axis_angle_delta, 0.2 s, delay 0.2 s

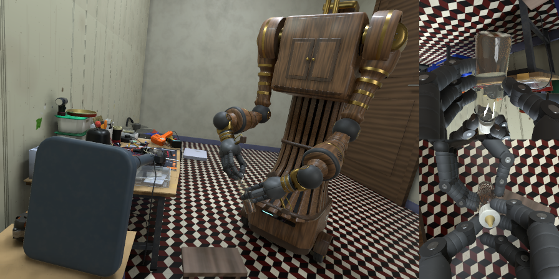R 434 -85 429, 16 59 -80, 97 -23 2, 14, tips 0 -15 144, 23 10 146, 0 16 146, -23 -6 141. L 443 -25 372, 8 -80 -59, 99 0 13, 31, tips 0 26 144, 23 -23 146, 0 -23 146, -23 -22 146. Camera 1212 332 731, -79 -58 -20, -61 78 15

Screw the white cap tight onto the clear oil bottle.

right position: -0.5 0.5 0.0; rotation: 0.13 0.62 -0.77 47.1; gripper: 0.0; thumb: 0.0 2.1 -1.0; index: 0.0 -1.8 -0.9; middle: 0.0 -1.9 -0.8; ring: 0.0 0.0 0.0
left position: 0.0 -0.1 0.2; rotation: -0.83 -0.51 -0.22 0.3; gripper: 1.6; thumb: 0.0 -2.8 -1.2; index: 0.0 1.4 -0.4; middle: 0.0 1.4 -0.4; ring: 0.0 1.4 -0.4
